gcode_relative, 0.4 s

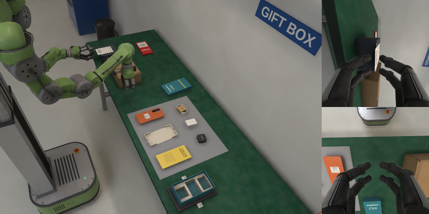R 548 -23 125, 0 0 -100, 0 100 0, 19, tips 18 -17 147, 18 17 146, -18 17 147, -18 -17 147. L 456 461 81, 98 -1 -17, 17 0 98, 17, tips 18 16 147, 18 -17 146, -18 -17 146, -18 17 147. Base. Camera 194 -1081 1133, 33 60 -73, 90 -44 5

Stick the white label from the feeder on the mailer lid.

T1 G91 G1 X0.0 Y0.0 Z0.0 A0.0 B0.0 C0.0 S19.0
T2 G91 G1 X26.4 Y0.2 Z-5.4 A0.0 B0.0 C0.0 S9.0
T2 M100 (thumb) 0.0 -2.2 0.3
T2 M100 (index) 0.0 2.0 1.0
T2 M100 (middle) 0.0 2.3 1.0
T2 M100 (ring) 0.0 -1.6 1.0
